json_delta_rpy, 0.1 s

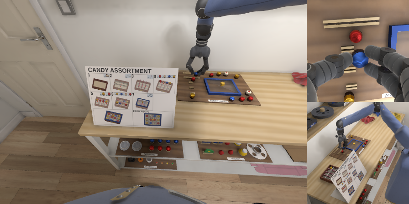R 839 -199 98, -1 -9 -100, -9 -99 9, 17, tips 0 -19 176, 15 19 178, -15 21 177. Base. Camera 135 4 554, 66 8 -75, 11 -99 0

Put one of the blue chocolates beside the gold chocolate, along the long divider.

{"arm": {"position": {"x": -2.1, "y": 26.4, "z": -0.4}, "rotation": {"roll": 0.1, "pitch": 0.1, "yaw": 0.2}, "grip": 0.01}}
